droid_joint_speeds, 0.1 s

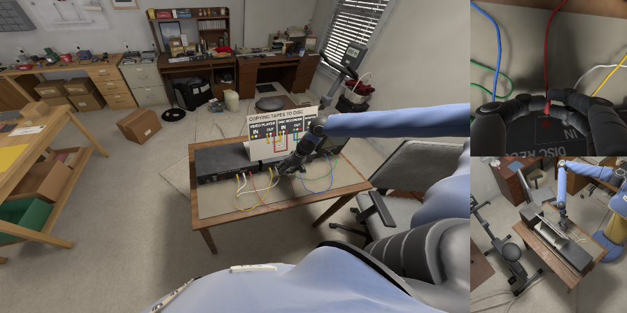R joints 92 71 -120 117 -54 -11 43, 595 -435 46, 11 13 -98, 2 99 14, 1, tips 0 -15 159, 15 6 161, -15 12 161. Torso joints 774. Base. Camera 131 -27 808, 65 -15 -75, -23 -97 0

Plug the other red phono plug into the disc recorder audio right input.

[-0.01, -0.06, 0.03, -0.08, -0.01, 0.04, 0.00, 1.00, 0.000, 0.012, -0.009, 0.000, -0.010, -0.010, 0.000, -0.009, -0.008, 0.000, 0.000, 0.000, 0.00]
